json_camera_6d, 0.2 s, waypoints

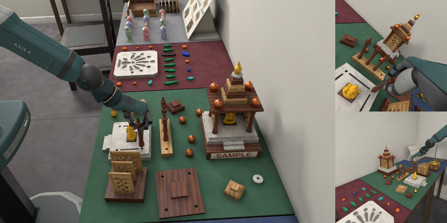R -96 48 893, 3 75 66, 100 -3 -1, 8, tips 16 35 124, 24 58 125, 7 59 125. Base. Camera 766, -4 -75 -66
{"arm": {"position": [-0.096, 0.048, 0.893], "rotation": [-0.012, -0.662, 0.749, 0.999, -0.033, -0.013], "gripper": 0.008, "thumb": [0.016, 0.035, 0.124], "index": [0.024, 0.058, 0.125], "middle": [0.007, 0.059, 0.125]}, "base": [0.000, 0.000, 0.000]}

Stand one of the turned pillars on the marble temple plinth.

{"arm": {"position": [-0.096, 0.055, 0.900], "rotation": [-0.013, -0.663, 0.748, 0.999, -0.033, -0.012], "gripper": 0.000, "thumb": [0.015, 0.040, 0.123], "index": [0.024, 0.056, 0.125], "middle": [0.007, 0.057, 0.125]}, "base": [0.000, 0.000, 0.000]}
